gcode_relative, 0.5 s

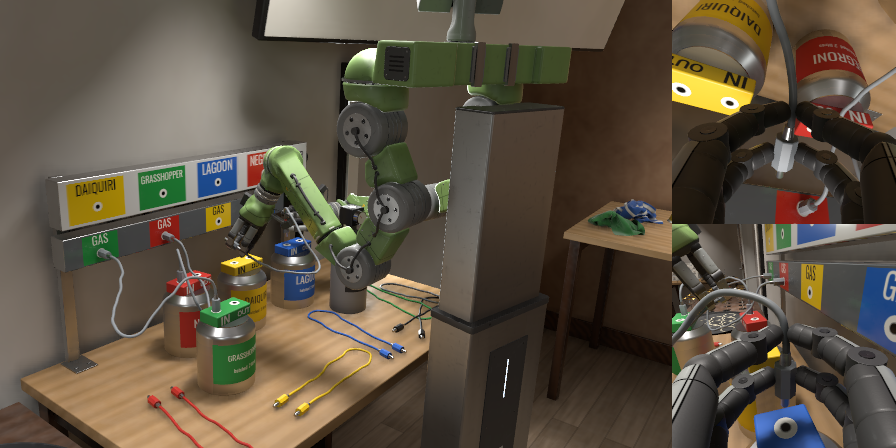R 548 73 260, 4 100 -1, 100 -4 0, 2, tips 18 -8 147, 18 11 148, -18 14 147, -18 -13 146. L 423 309 261, 40 23 -89, -55 84 -3, 2, tips 18 15 147, 18 -3 145, -18 -13 146, -18 15 147. Base. Camera -856 1091 767, 73 -62 -28, -64 -77 4

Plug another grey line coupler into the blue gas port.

T1 G91 G1 X-1.9 Y-2.6 Z-8.0 A1.2 B-2.4 C-0.3 S0.0
T1 M100 (thumb) -0.4 9.2 -8.6
T1 M100 (index) 0.0 -11.7 -13.1
T1 M100 (middle) 0.0 -12.4 -11.7
T1 M100 (ring) 0.0 13.0 -11.9
T2 G91 G1 X0.0 Y0.0 Z0.0 A0.0 B0.0 C0.0 S0.4
